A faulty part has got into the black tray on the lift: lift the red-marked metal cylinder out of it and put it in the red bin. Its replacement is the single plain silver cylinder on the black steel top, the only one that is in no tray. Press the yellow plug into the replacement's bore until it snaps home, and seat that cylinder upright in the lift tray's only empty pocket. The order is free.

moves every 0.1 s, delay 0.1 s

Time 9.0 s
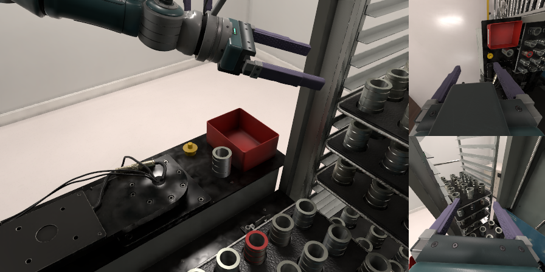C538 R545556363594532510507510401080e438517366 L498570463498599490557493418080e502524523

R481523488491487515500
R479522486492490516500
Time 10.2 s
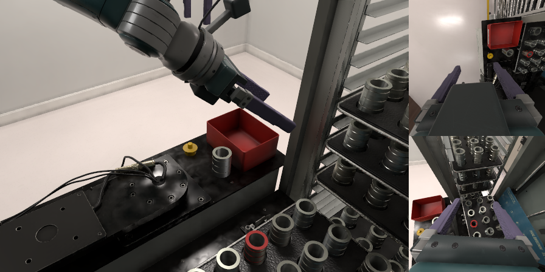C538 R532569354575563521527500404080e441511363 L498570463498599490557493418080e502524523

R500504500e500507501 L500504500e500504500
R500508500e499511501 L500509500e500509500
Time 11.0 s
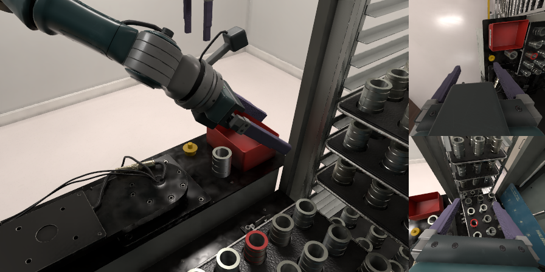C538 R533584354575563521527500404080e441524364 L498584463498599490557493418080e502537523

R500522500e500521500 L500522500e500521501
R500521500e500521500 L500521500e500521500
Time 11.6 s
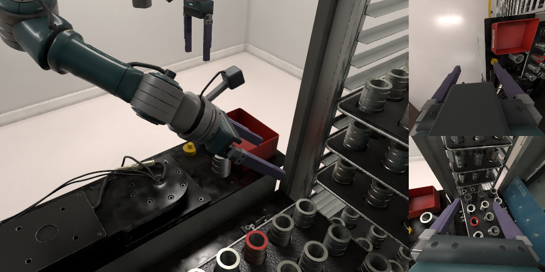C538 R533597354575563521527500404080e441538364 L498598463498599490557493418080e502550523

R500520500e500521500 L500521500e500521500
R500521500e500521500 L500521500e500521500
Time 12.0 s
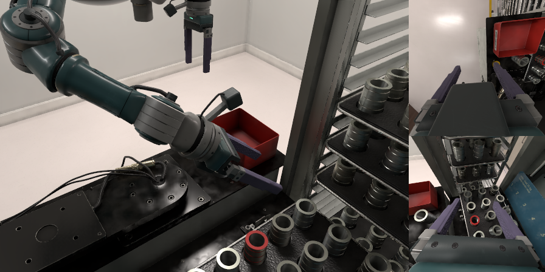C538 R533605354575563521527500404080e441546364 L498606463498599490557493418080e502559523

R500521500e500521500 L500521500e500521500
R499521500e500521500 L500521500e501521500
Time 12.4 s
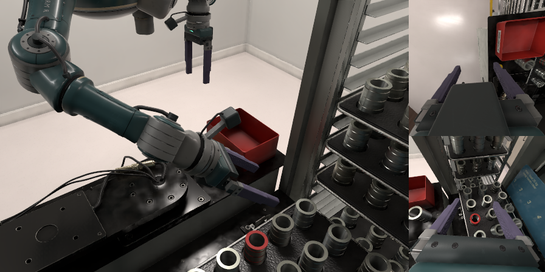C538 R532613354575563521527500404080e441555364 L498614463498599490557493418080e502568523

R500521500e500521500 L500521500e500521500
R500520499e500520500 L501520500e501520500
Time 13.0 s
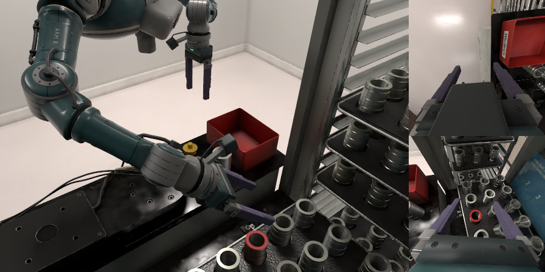C538 R532626354575563521527500404080e441568364 L498627463498599490557493418080e502581523

R500520500e500521500 L500521500e500521500
R500519500e500520500 L500520500e500520500
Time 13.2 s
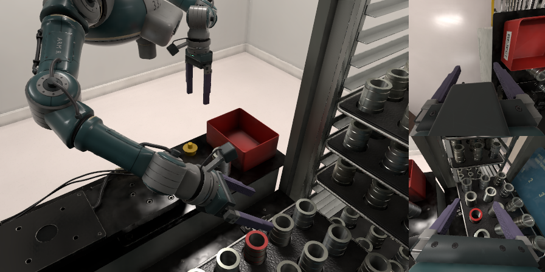C538 R532631354575563521527500404080e441573364 L498632463498599490557493418080e502585523

R500519500e500519499 L500519500e501520500
R500516500e498517498 L500515500e502519499
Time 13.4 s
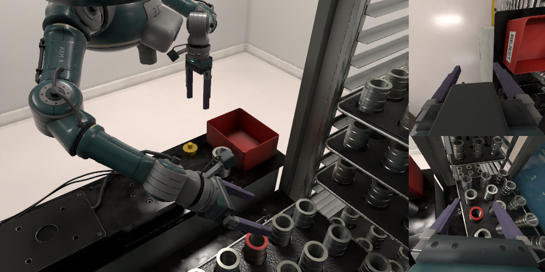C538 R532635354575563521527500404080e441577364 L498636463498599490557493418080e502589523

R500511500e498513498 L500511500e502515499
R500505500 L500506500
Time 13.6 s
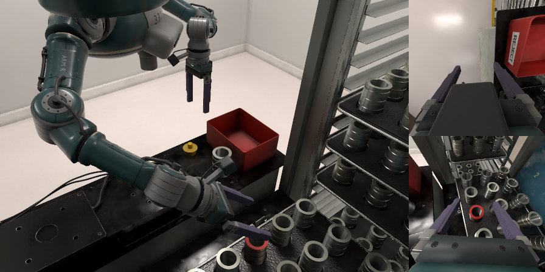C538 R532637354575563521527500404080e440580364 L498638463498599490557493419080e502593523

hold
hold
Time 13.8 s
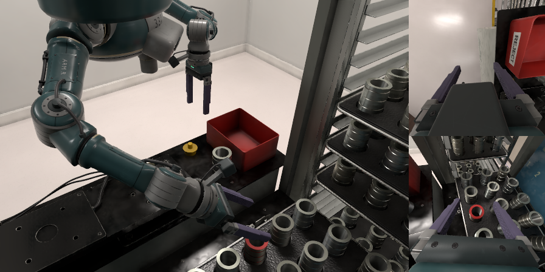C538 R532637354575563521527500404080e440580363 L498638463498599490557493418080e502593523

R502510500500500500487
R503520499
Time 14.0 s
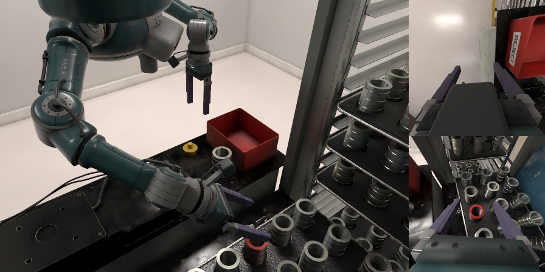C538 R533639354575563521527500404080e441581364 L498639463498599490557493418080e502593523

R505528499
R505532499
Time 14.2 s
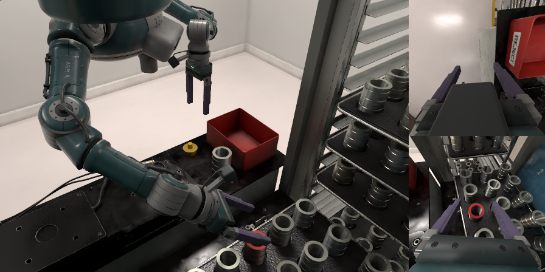C538 R534646354575563521527500404067e444585366 L498639463498599490557493418080e502593523

R504533499
R503532499
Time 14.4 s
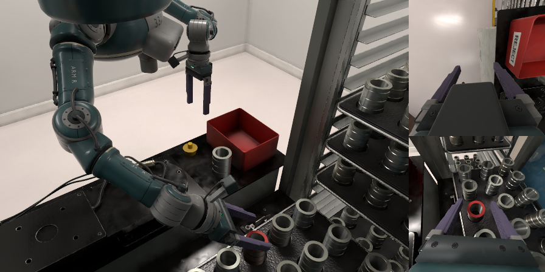C538 R534651354575563521527500404067e448590369 L498639463498599490557493418080e502593523

R502526500
R500519500
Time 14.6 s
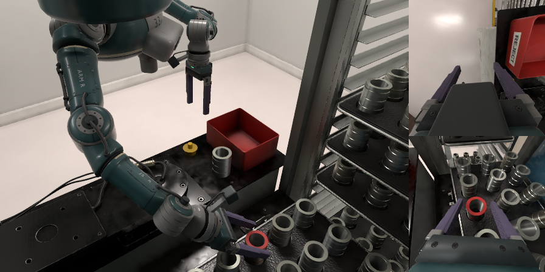C538 R535657354575563521527500404067e452593373 L498639463498599490557493418080e502593523

R499510499
hold
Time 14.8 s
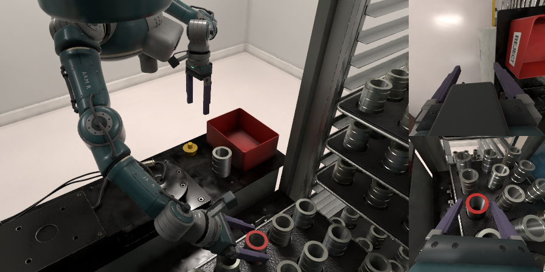C538 R535659354575563521527500404067e455594374 L498639463498599490557493418080e502593523

R500501500
R500501500500501500460
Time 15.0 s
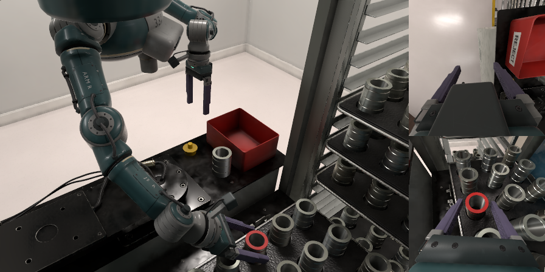C538 R535659354575563521527500404067e455594374 L498639463498599490557493418080e502593523

R500501500500500500460
R500500500500500500460
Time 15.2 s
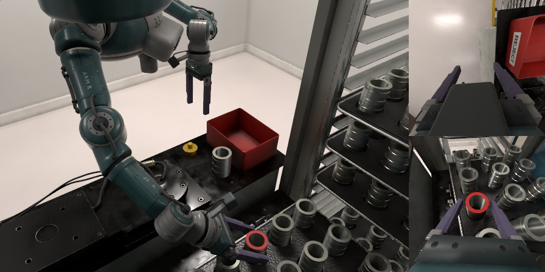C538 R535659354575563521527500404067e455594374 L498639463498599490557493418080e502593523

hold
hold
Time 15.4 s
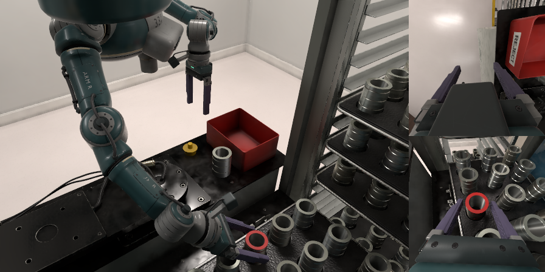C538 R535659354575563521527500404057e454594374 L498639463498599490557493418080e502593523

R500500500500500500460
R500500500500500500460
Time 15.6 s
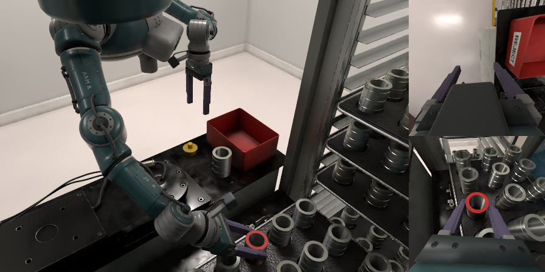C538 R535659354575563521527500404049e454594374 L498639463498599490557493418080e502593523

R500500500500500500490
R500500500500500500490
R500500500500500500490
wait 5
R500491499
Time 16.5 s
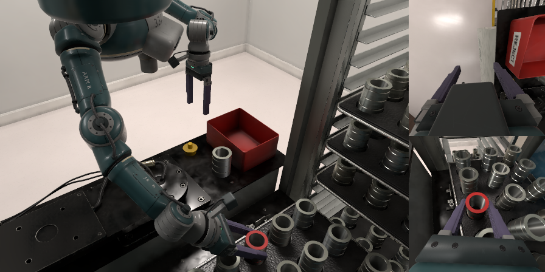C538 R535659354575563521527500404049e454594374 L498639463498599490557493418080e502593523

R500480499
R500466500
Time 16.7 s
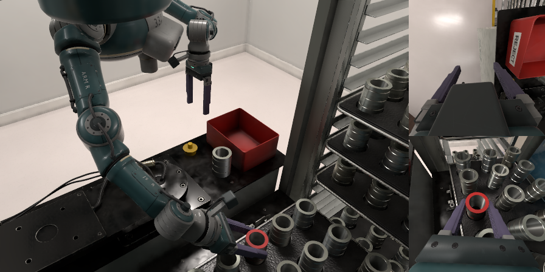C538 R535656354575563521527500404049e451592372 L498639463498599490557493418080e502593523

R500456504
R500450510501499500500
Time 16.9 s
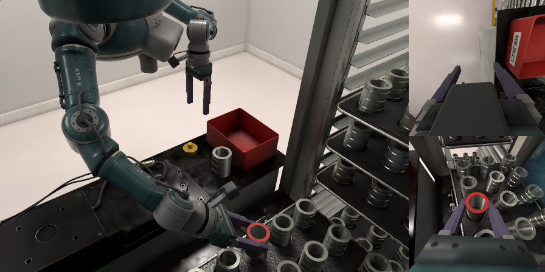C538 R535647354575563520526500404049e446587367 L498639463498599490557493418080e502593523

R500449517501497500500
R500451525501493499500
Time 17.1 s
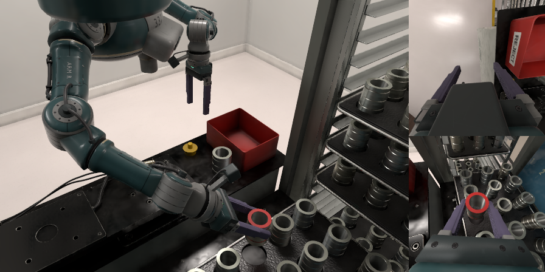C538 R535634358574563522529500404049e442580364 L498639463498599490557493418080e502593523

R500456533500490499500
R500462540500488499500
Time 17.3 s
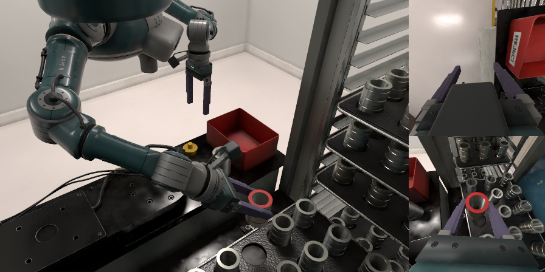C538 R534626366572563527536499407049e439574362 L498639463498599490557493418080e502593523

R500468546501487500500
R499474551501486500500
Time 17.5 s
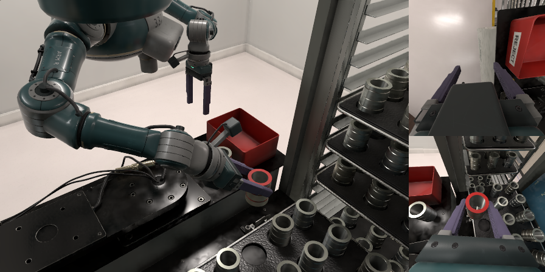C538 R534620375569563534544500410049e438572361 L498639463498599490557493418080e502593523

R499480553501486499500
R499486555501485499500
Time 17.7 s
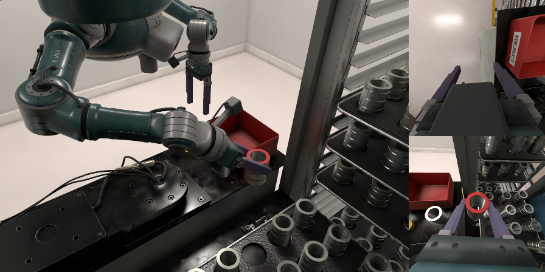C538 R534617383567563539550500414049e439571361 L498639463498599490557493418080e502593523

R499490555500485500500
R499492555500486500500
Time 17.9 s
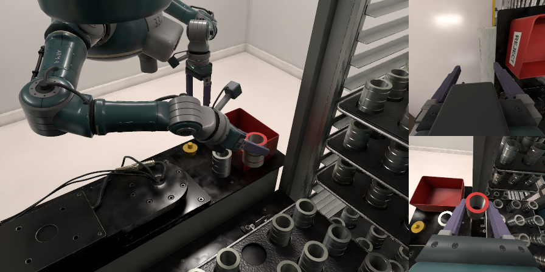C538 R534615395562563546559500420049e441573362 L498639463498599490557493418080e502593523

R498494556500486500500
R498497556501487500500
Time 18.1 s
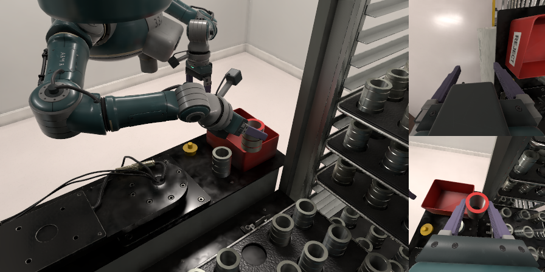C538 R534614407557563552567500426049e445575363 L498639463498599490557493418080e502593523

R498499555501488500500
R498504553501490500500
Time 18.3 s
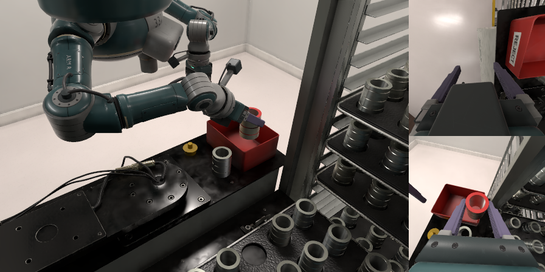C538 R533613418553563557573500432049e450578365 L498639463498599490557493418080e502593523

R499509548500492499500
R499515533500495499500
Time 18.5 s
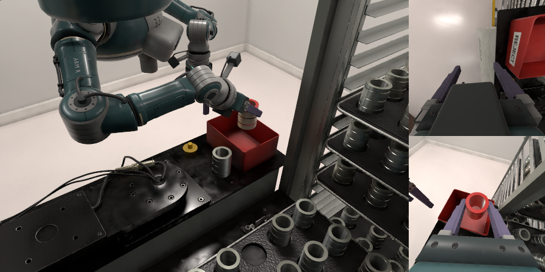C538 R533615428549563560577500436049e454581367 L498639463498599490557493418080e502593523

R499516518
R500511506
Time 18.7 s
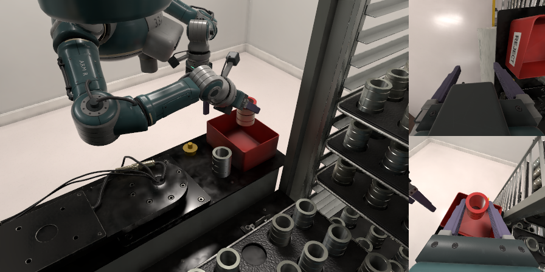C538 R533619433549563561578500438049e456583369 L498639463498599490557493418080e502593523

hold
R500500499
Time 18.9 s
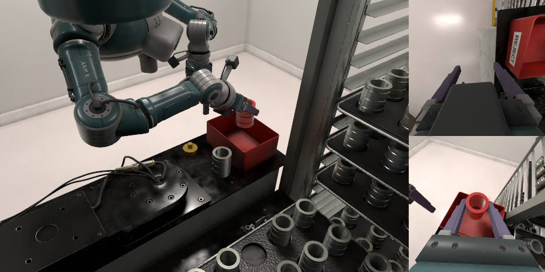C538 R533620433548563561578500438049e456584369 L498639463498599490557493418080e502593523

hold
hold
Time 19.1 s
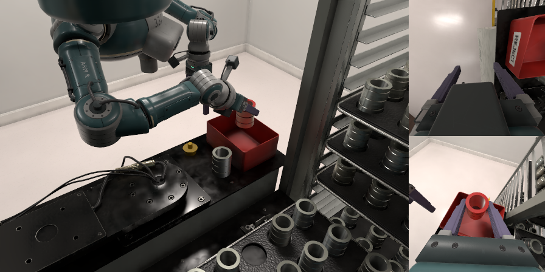C538 R533620433549563561578500438049e456584369 L498639463498599490557493418080e502593523

R500507500
R500517500
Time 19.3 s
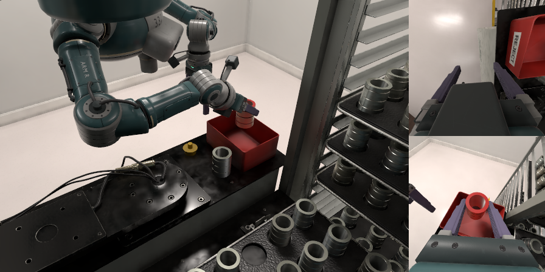C538 R533621433549563561578500438049e456584369 L498639463498599490557493418080e502593523

R500529500
R500535500
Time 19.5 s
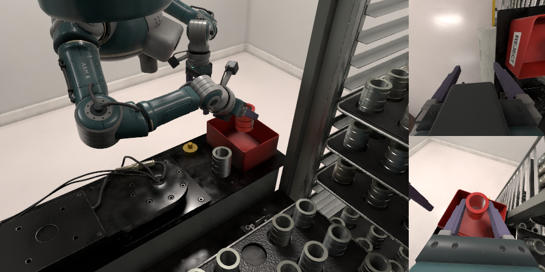C538 R533627433548563561578500438049e455586370 L498639463498599490557493418080e502593523

R500533500
R500527499
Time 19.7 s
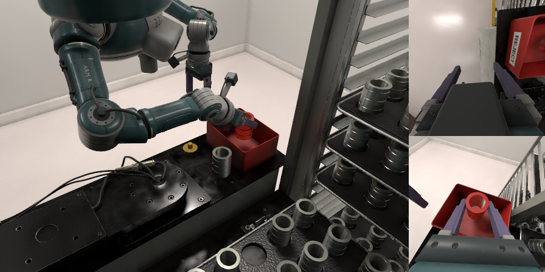C538 R533634433548563561578500438049e455589371 L498639463498599490557493418080e502593523

R500519499
R500513500500500500518
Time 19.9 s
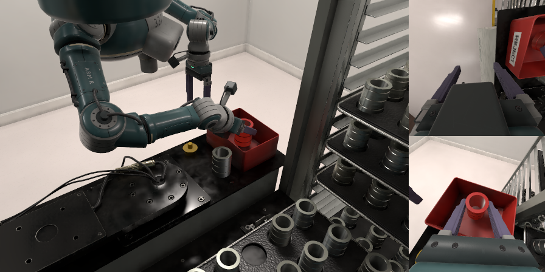C538 R533638433549563561578500438049e455591372 L498639463498599490557493418080e502593523

R500506500
R500502500
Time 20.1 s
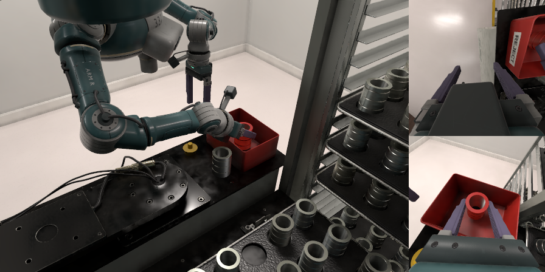C538 R533640433548563561578500438049e455592373 L498639463498599490557493418080e502593523

hold
hold
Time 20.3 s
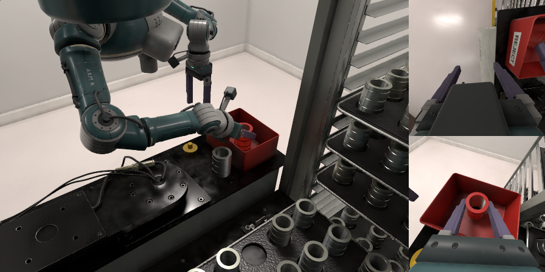C538 R533640433549563561578500438062e455592373 L498639463498599490557493418080e502593523

hold
hold
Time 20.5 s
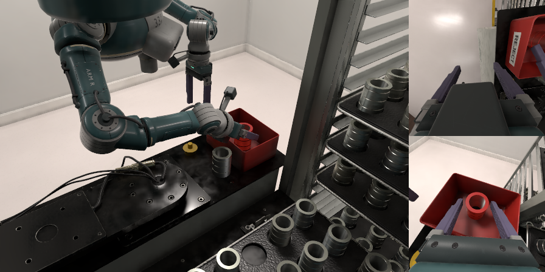C538 R533640433549563561578500438067e455592373 L498639463498599490557493418080e502593523

hold
R500489500
R498478499500500500469e501487492
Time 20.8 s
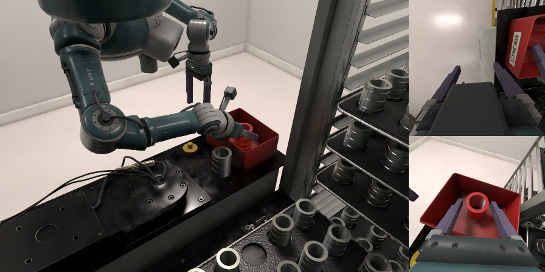C538 R533640433548563561578500438067e455591372 L498639463498599490557493418080e502593523

R488467497500498500500
R473465493499496501500
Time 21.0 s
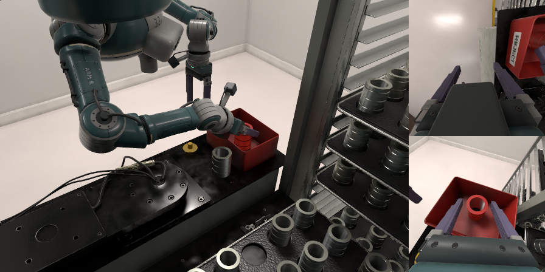C538 R531632433548563561579500438064e454587370 L498639463498599490557493418080e502593523

R458472490499491501500
R448483489498487501500
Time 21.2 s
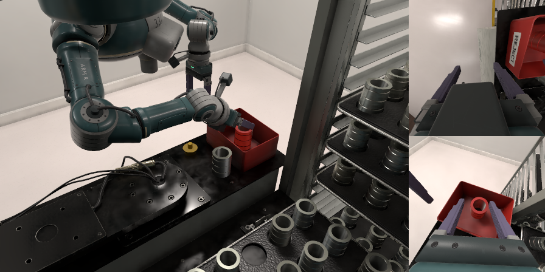C538 R526627431546564562580499441051e448582365 L498639463498599490557493418080e502593523

R443493488498484502500
R443503488498484502500
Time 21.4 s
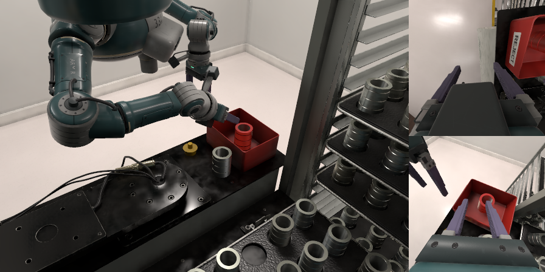C538 R514624429540565565586499449036e441576362 L498639463498599490557493418080e502593523

R448516488499487501500
R457528490499490501500
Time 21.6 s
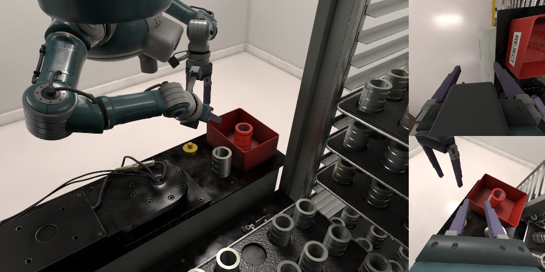C538 R503625426532566568591499458036e435570361 L498639463498599490557493418080e502593523

R473532494
R489527498500497501500
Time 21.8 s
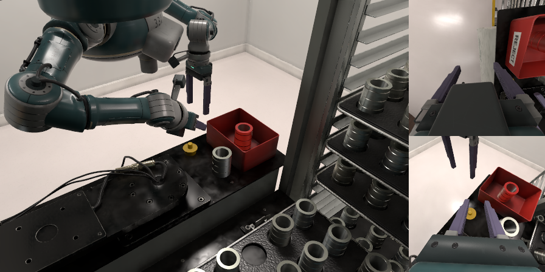C538 R494633424527567569593500464036e433569361 L498639463498599490557493418080e502593523

R497516499
R499506499
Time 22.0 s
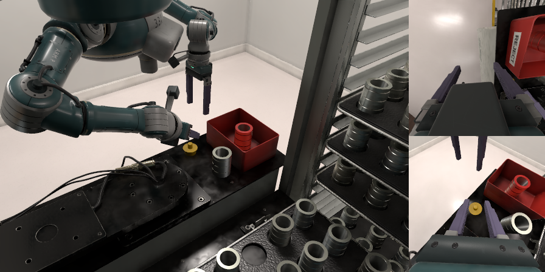C538 R493637424526567570594500465036e433571361 L498639463498599490557493418080e502593523

hold
hold
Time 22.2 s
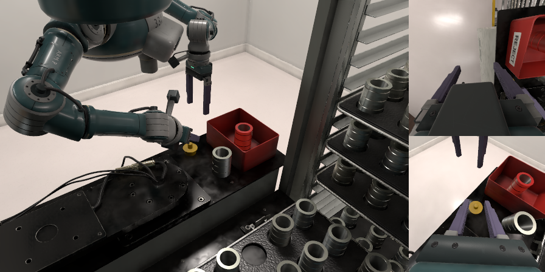C538 R493637424526567570594500465036e433571361 L498639463498599490557493418080e502593523

hold
R501505502500500500487
R502510505
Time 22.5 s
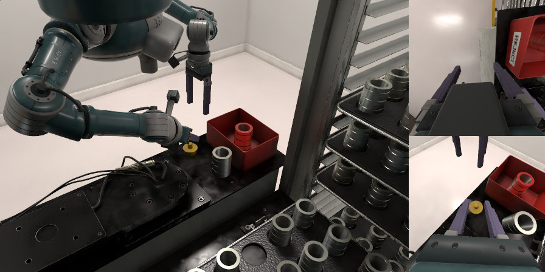C538 R493637424526567570594500465036e433572361 L498639463498599490557493418080e502593523

R502515505
R502516503
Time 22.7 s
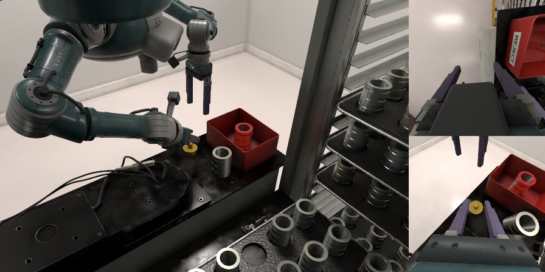C538 R494640425526567570594500465031e434575362 L498639463498599490557493418080e502593523

R501515501
R500512501
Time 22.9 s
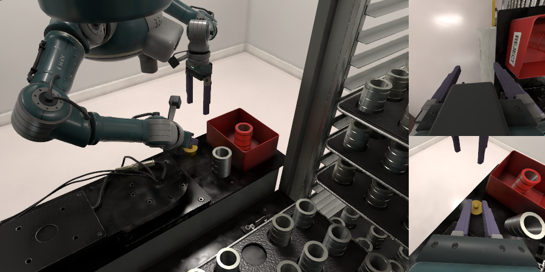C538 R494644426526567570594500465023e435577362 L498639463498599490557493418080e502593523

R499507500
hold
